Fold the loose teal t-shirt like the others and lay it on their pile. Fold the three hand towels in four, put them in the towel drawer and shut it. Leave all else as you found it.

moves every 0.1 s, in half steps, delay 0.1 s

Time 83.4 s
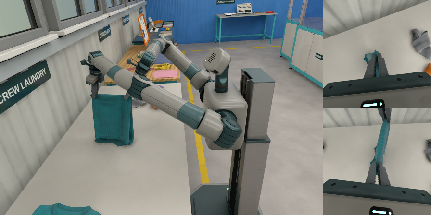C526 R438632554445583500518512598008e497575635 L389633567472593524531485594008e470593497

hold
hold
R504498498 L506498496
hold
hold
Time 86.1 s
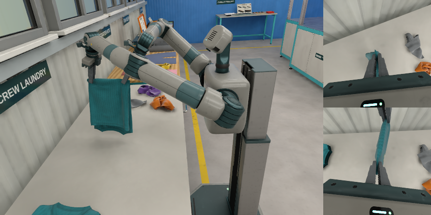C526 R438608554445583500518512598008e497549635 L389608567472593524531485594008e469568496

L506496496
hold
hold
hold
hold
hold
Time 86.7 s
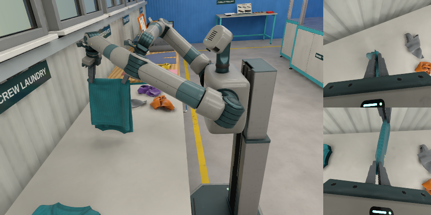C526 R438607554445583500518512598008e497549635 L389608567472593524531485594008e469568496

hold
hold
hold
B500501500
B501505501
B502513502
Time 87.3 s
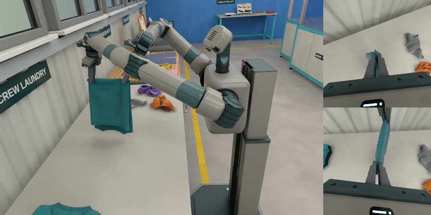C526 R438607554445583500518512598008e497549635 L389608567472593524530485594008e469568495

B504522502
B506531503
R501496490 B507539504
B508547505
B509553506
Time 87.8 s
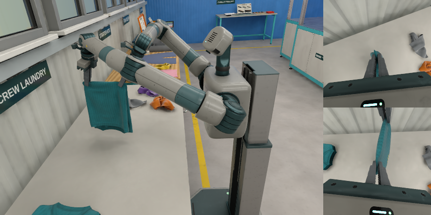C526 R434607537445583499516512598008e492549616 L385608550472593524529485594008e466568476

B510559507
B511563507
B512567507
B512570508
B512571508
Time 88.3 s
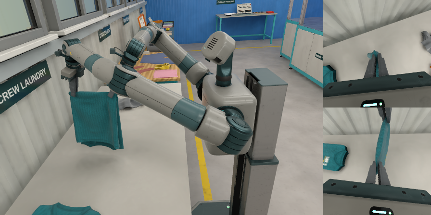C526 R427607501445583498514512598008e483549580 L378608512471593523527485595008e460568439

B512571508
B512570508
B512567507
B511564507
B510560507
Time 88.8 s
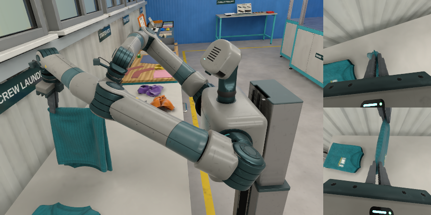C526 R421607459445583496511512599008e474549541 L371608470471593523524484596008e455568400

B509554506
B509547505
B507540504
B506532504
B504524503
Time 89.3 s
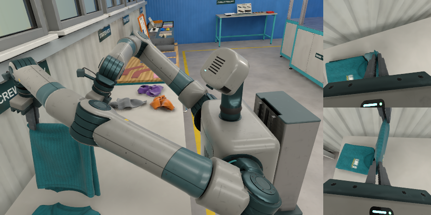C526 R417607430445583496509511599008e469549516 L366608440470593522523484596008e453568374

B503515502
hold
hold
hold
hold
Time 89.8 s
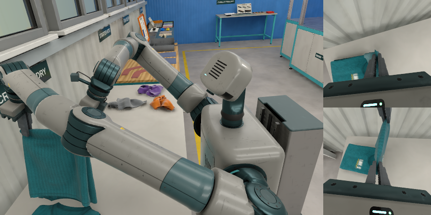C526 R416607425445583495509512599008e468549512 L366608434470593522522485596008e452568370

hold
hold
hold
hold
hold
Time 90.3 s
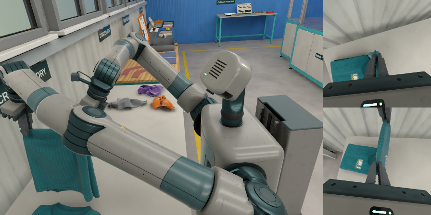C526 R416607425445583495509512599008e468549511 L366608434470593522522485596008e452568370

hold
hold
hold
hold
hold
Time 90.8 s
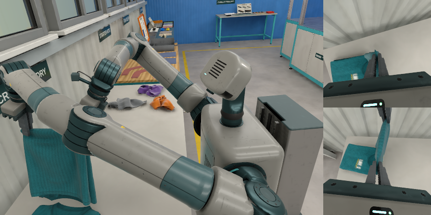C526 R416607425445583495509512599008e468549511 L366608434470593522522485596008e452568370

hold
hold
hold
hold
hold
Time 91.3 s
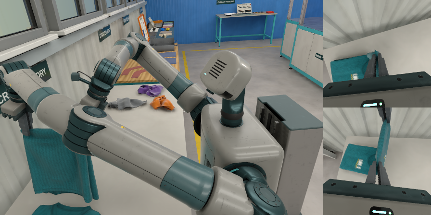C526 R416607425445583495509512599008e468549511 L366608434470593522522485596008e452568370

hold
hold
hold
hold
hold
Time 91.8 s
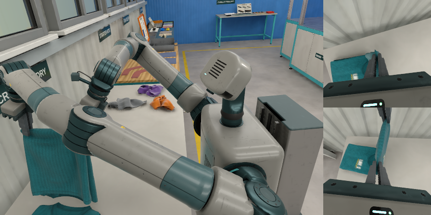C526 R416607425445583495509512599008e468549511 L366608434470593522522485596008e452568370

hold
hold
hold
hold
hold
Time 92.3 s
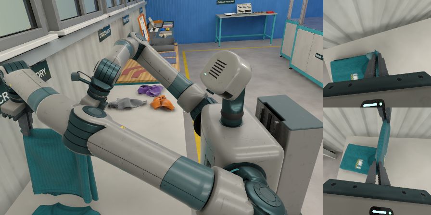C526 R416607425445583495509512599008e468549511 L366608434470593522522485596008e452568370

hold
hold
hold
hold
R503506482 L505506480
R502516468 L503514466
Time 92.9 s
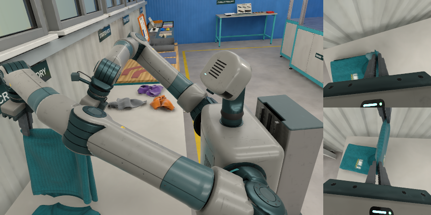C526 R416607425445583495509512599008e467549511 L366608434470593521522485596008e452568369

R501524456 L502520452
R500526450 L502524446
R500526450 L504526448502500502500
R500528452 L504526450
R498530452 L502528452
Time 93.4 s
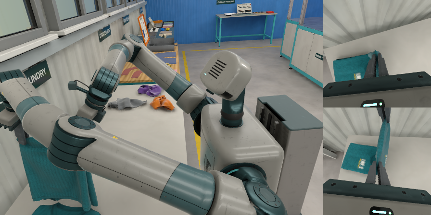C526 R415613416445583495509512599008e462549502 L365613424469593522522485596008e449567354

R498530452500500502500 L500530450
R496532450502502502500 L498532448502500500500e490512449
R496534450 L496534448
R494536448504502500500e473506436 L496536448504502500500
R494538448504502500500e473508434 L496538448
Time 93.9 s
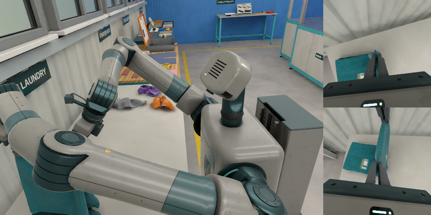C526 R414620406445583497510510599008e457550491 L364620414469592523522484596008e448569341

R494540446504502500500e473510432 L494540448504502498500
R494542446504502500500 L492542446
R494542446504502500500 L492542446
R494544446504504500500 L494542446502500500500
R494544446 L496544446504502500500
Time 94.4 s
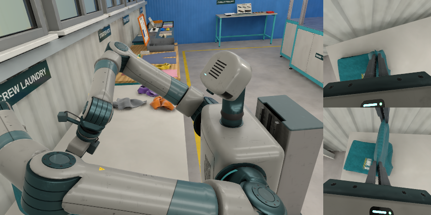C526 R412629396445584501512507599008e451552477 L362629404470592525523482596008e447574331

R494546446504502500500 L496546446
R494546446504502500500 L494546444504502500500
R494548444504502500500 L494548444e499532456
R494548444504504500500 L494548444504500500500e497532458
R494550444504504500500 L494548444504502500500e501530458
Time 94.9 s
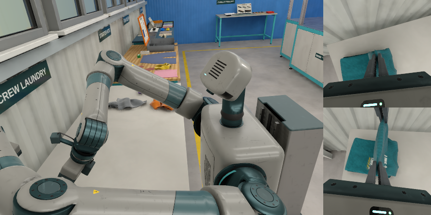C526 R410639384446584504514504599008e447557463 L361639393471592527524479595008e446579320

R494548444504504500500 L494550446e501538458
R494550446504502500500 L494550444504502500500e499540460
R494550446504502502500 L494550446
R494550448504502500500 L494550446504500500500
R494548448504504500500e494538424 L494548448504500500500
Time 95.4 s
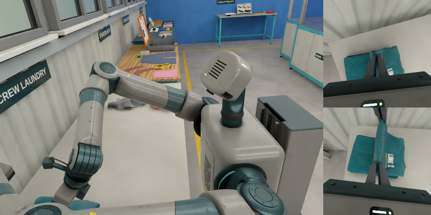C526 R408649373446584508516501599008e444564448 L359649381471591530524477594008e447586310

R494548448506504500500 L494548448504502500500
R494548450 L494548448504502500500
R494548450506502500500 L494548450
R494546452504504500500 L494546450504500500500
R494546452506504500500 L495544454504502500500
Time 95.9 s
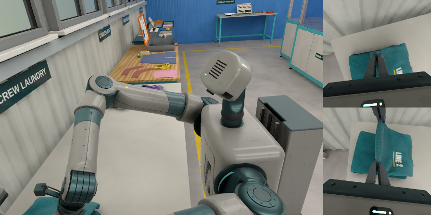C526 R406659362448584513519496598008e444572433 L357659371472590533525474593008e448594303

R495546454 L494544452
R495544454506502502500 L495544454504502500500
R497544456504504500500 L495544456
R497542458504504500500e513546437 L495542458504500500500e501534486
R495542460504504500500e514546441 L495542460504502500500
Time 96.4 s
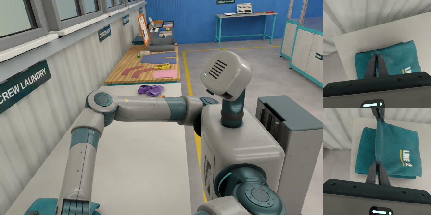C526 R405669353449584518521492597008e445581420 L355669361473589535526471592008e449601298

R495540460504502502500e510558447 L495542462
R497540462e503572456 L497542462
R497542464502502500500e503574462 L497542464
R496542466e503574466 L497540466
R496542468e505574466 L498542468500500500500
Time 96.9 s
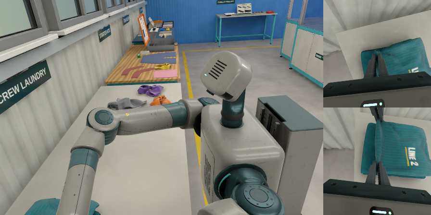C526 R404678345449584521523490597008e447593411 L354678353473589537527470592008e450607295

R498542470e506572473 L498542468
R498540470e506578475 L496540470
R499528480e505560482 L499528480
Re501544492 L499514488
hold
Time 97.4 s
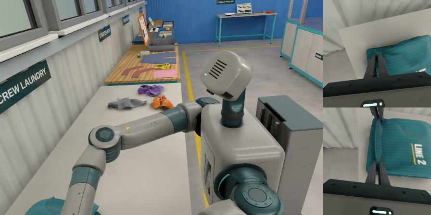C526 R403685340449583521523490597009e448605407 L353685348473589538526469591008e451611294

hold
R502502500 L502502500
hold
R501496492494496500522 L502496494496500500522
R501486480488492503500 L497488482488496501500
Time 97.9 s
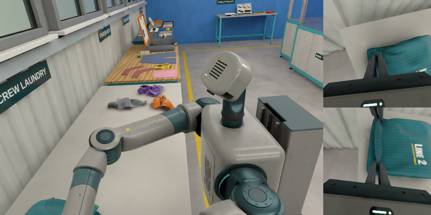C526 R403685339449583521523490597026e448607407 L353685348473589537526470592014e451612294

R496478468480488503500 L494482468480494501500
R495476456478486504497 L493478460476492504500
R494480448476484504500 L494480448474492504500
R494484440478486504500e502502496 L494484440474492504500
R494482440480486503504 L492482440476492504500
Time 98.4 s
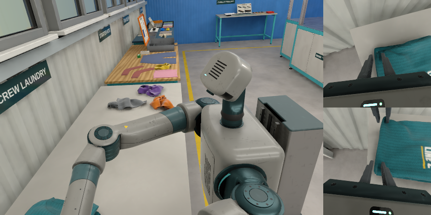C526 R401682331446584504514504599028e446605410 L351682339470593522522484596030e451606294

R494478450482488503500 L494478450480492503503
R498468470484490503507 L498466470484494503509
R503454490 L505454490
R508442505492496503507 L512440505496498500507e502462504
R513432513 L517430513
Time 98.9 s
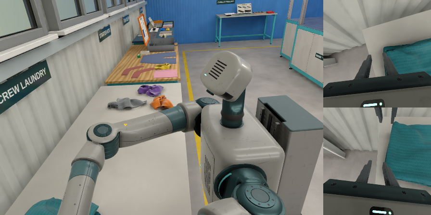C526 R401675324444583493508513599046e445602412 L351675333468594512519494598046e452600293

R515430519496498500505 L519428517500500500505
R518434521e492460529 L520432521
R518440525498498498500e492460531 L520438521
R518446527498496498500e492462531 L520442523500498498500
R518450531500496498504 L520444525502498498504
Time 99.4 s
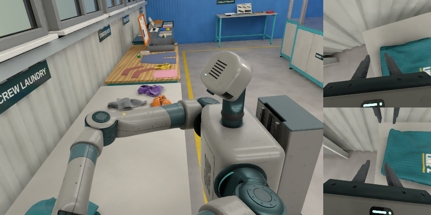C526 R404663328444583490506516599051e443593418 L354663336468594512519494598051e454592292

R519452535500496498500 L522446526502498496500
R519452537500496498500 L520448527502498496500
R519452541 L520448527
R519454545498496498505 L522448528502496498504
R520454549 L522446530e501470512
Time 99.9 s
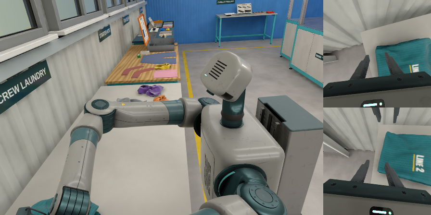C526 R407653335446583488503516599060e441587427 L358652341470594513517492598059e454586293

R522454551500496498500 L522448532502496498500e499470516
R524456552500496496500 L522450532500498496500
R522456557500496496504 L522450532500498496505
R523458561 L523452534502498496500
R523460564500496498500e495472565 L523454536
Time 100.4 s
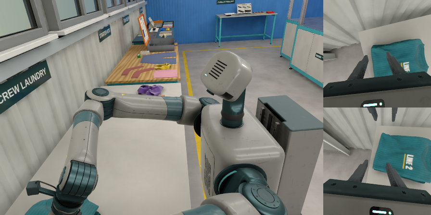C526 R411645345447584486501517599064e439581439 L362642347471595513514491599064e455579295

R523462566500496498500e495474569 L525456536502498496500
R523464568500496498504e497474570 L523458536502496498504
R523468570 L523460538
R523470572500498498500 L523464538502496498500
R524470574500498496500 L523466538502498496500
